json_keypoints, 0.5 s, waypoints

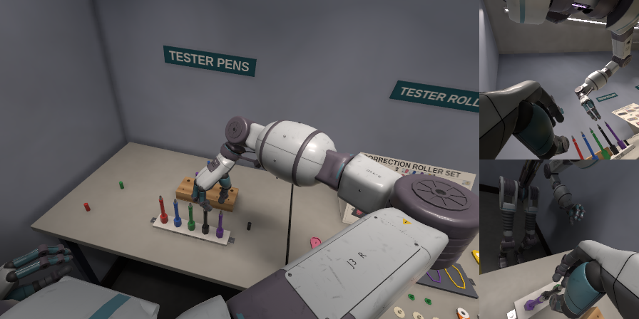R 572 -151 1030, 7 -8 -99, -61 78 -11, 25, tips 22 36 153, 34 81 155, 9 81 154. L 293 177 966, 78 -57 -26, -21 15 -96, 30, tips 22 -33 154, 30 -83 155, 6 -84 154. Base. Camera 74 -304 1598, 79 13 -60, 23 -97 8
{"right": {"points": [563.7, -141.9, 1149.7, 586.1, -168.8, 1032.8, 558.5, -133.7, 1028.0], "thumb": [21.6, 35.5, 153.2], "index": [33.9, 80.8, 154.8], "middle": [8.9, 81.0, 154.3]}, "left": {"points": [199.3, 245.3, 997.6, 287.3, 180.6, 942.1, 298.0, 173.1, 990.0], "thumb": [21.6, -33.2, 153.7], "index": [29.6, -82.9, 154.5], "middle": [6.0, -83.5, 154.4]}, "base": [0.0, 0.0, 0.000]}

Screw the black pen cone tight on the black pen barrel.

{"right": {"points": [560.6, -137.4, 1152.6, 595.4, -134.9, 1035.6, 550.9, -138.0, 1030.9], "thumb": [21.8, 35.3, 153.2], "middle": [8.8, 80.4, 154.2]}, "left": {"points": [199.3, 245.6, 997.6, 287.3, 180.8, 942.1, 297.9, 173.2, 990.2], "thumb": [21.8, -33.2, 153.7], "index": [29.6, -83.2, 154.2], "middle": [5.6, -83.5, 154.4]}, "base": [0.0, -0.1, 0.000]}
